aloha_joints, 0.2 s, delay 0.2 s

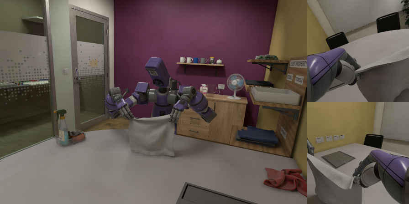R joints 93 36 -21 97 71 -78 33, 619 -126 260, 5 61 -79, 96 20 21, 0, tips 14 42 124, 22 53 126, 4 54 125, -13 48 122. L joints 106 39 -37 102 61 -86 39, 618 133 261, 13 -29 -95, -97 17 -18, 0, tips 19 -45 122, 23 -57 126, 5 -52 124, -12 -49 121. Torso joints 282. Base. Camera 1699 204 617, -96 -17 -22, -19 98 4
[1.848, 0.678, -0.648, 1.775, 1.058, -1.493, 0.680, 0.00, 0.019, -0.045, 0.122, 0.023, -0.057, 0.126, 0.005, -0.052, 0.124, -0.012, -0.049, 0.121, 1.630, 0.626, -0.371, 1.697, 1.247, -1.359, 0.574, 0.00, 0.014, 0.042, 0.124, 0.022, 0.053, 0.126, 0.004, 0.054, 0.125, -0.013, 0.048, 0.122, 0.282, 0.000, 0.000, 0.000]

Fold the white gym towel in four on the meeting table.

[1.725, 0.764, -0.623, 1.978, 1.059, -1.501, 0.781, 0.00, 0.021, -0.077, 0.103, 0.019, -0.033, 0.114, 0.005, -0.044, 0.120, -0.012, -0.049, 0.121, 1.483, 0.712, -0.342, 1.882, 1.270, -1.343, 0.659, 0.00, 0.017, 0.060, 0.117, 0.020, 0.042, 0.121, 0.004, 0.048, 0.122, -0.013, 0.048, 0.122, 0.283, 0.000, 0.000, 0.000]
